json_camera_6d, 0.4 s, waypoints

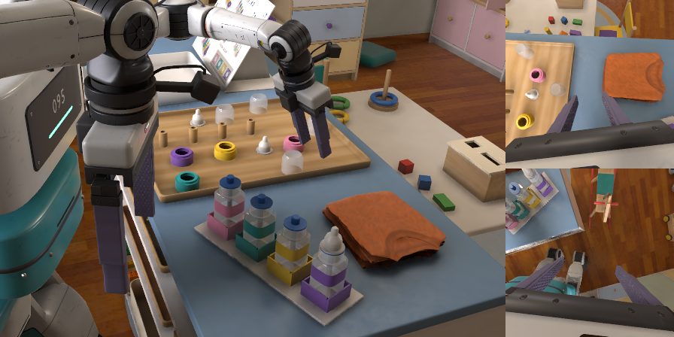R -140 84 690, -5 85 52, -6 52 -85, 128. L 132 -52 1269, 24 71 66, 57 45 -69, 58. Base. Camera 760, 5 -85 -52
{"right": {"position": [-0.140, 0.084, 0.690], "rotation": [0.997, 0.073, -0.024, -0.059, 0.518, -0.853], "gripper": 0.128}, "left": {"position": [0.132, -0.052, 1.269], "rotation": [0.786, -0.545, 0.293, 0.568, 0.448, -0.690], "gripper": 0.058}, "base": [0.000, 0.000, 0.000]}

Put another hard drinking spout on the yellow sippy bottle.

{"right": {"position": [-0.140, 0.084, 0.690], "rotation": [0.997, 0.073, -0.025, -0.059, 0.517, -0.854], "gripper": 0.128}, "left": {"position": [0.126, -0.111, 1.408], "rotation": [0.644, -0.717, 0.266, 0.695, 0.404, -0.595], "gripper": 0.058}, "base": [0.000, 0.000, 0.000]}
